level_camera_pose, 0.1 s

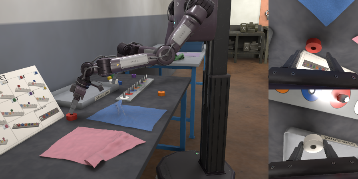R -141 399 1606, -34 94 1, -3 0 -100, 54. L -312 425 1186, -46 88 -8, 17 0 -99, 73. Base. Camera 1280, -1 28 96, 100 3 0
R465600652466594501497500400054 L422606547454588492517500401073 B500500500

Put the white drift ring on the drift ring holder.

R471600639466594499501500400044
